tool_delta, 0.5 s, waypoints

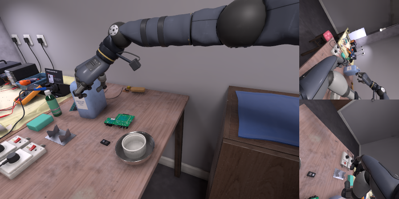R -219 252 470, -33 89 31, -71 -1 -70, 21, tips 17 22 106, 17 72 108, 6 44 74, -10 40 66, -22 39 60. L -176 157 69, 13 -17 98, 93 -31 -18, 96, tips 15 12 123, 21 -106 124, 4 -106 125, -13 -107 122, -28 -104 102. Camera 492, -4 52 85, 100 7 0

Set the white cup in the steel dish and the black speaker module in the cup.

R521499542500500500499t499499500i500500500m500500499r500500500l500500499 L456486492
